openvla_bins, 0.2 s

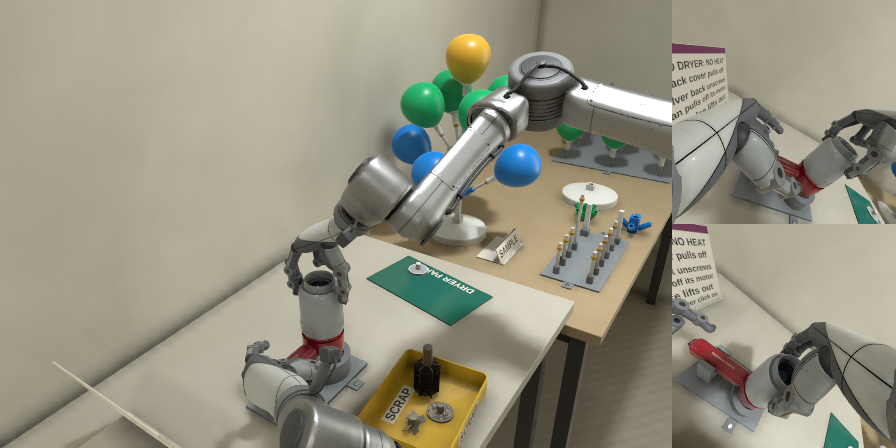R -27 112 998, 6 89 46, -85 -20 50, 67, tips 12 9 134, 26 92 135, 7 92 135, -11 47 60. L -65 192 896, 28 -12 95, 96 10 -27, 55, tips 11 -2 134, 16 -100 135, 6 -47 80, -11 -44 71. Base. Camera 735, -4 -89 -46

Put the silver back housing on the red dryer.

127 128 129 133 197 165 128 127 128 128 128 128 128 128 128 128 128 128 128 128 128 128 128 128 128 136 128 128 128 128 128 128 128 128 128 128 128 128 128 128 128
